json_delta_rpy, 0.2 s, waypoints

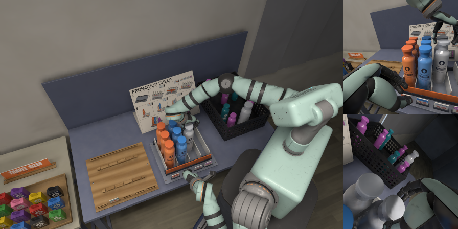R 456 -104 232, 0 0 -100, -55 -83 0, 51, tips 13 7 104, 20 71 105, 5 70 105. L 291 108 225, 8 -57 -82, -99 -16 1, 13, tips 13 -27 104, 20 -52 106, 6 -52 105. Base. Camera 48 576 1348, 38 -49 -79, -80 -60 -1

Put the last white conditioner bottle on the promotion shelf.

{"right": {"position": {"x": 0.3, "y": 0.3, "z": 1.8}, "grip": 0.61, "thumb": {"thumb_x": 0.0, "thumb_y": 1.4, "thumb_z": 0.0}, "index": {"index_x": 0.0, "index_y": -0.3, "index_z": 0.0}, "middle": {"middle_x": 0.0, "middle_y": -0.1, "middle_z": 0.0}}, "left": {"position": {"x": 0.1, "y": -0.1, "z": 0.0}, "grip": 0.15, "thumb": {"thumb_x": 0.1, "thumb_y": 0.1, "thumb_z": 0.0}, "index": {"index_x": 0.0, "index_y": -0.1, "index_z": 0.0}, "middle": {"middle_x": 0.0, "middle_y": -0.1, "middle_z": 0.0}}, "base": {"forward": -0.1, "left": 0.0, "turn_left": 0.0}}
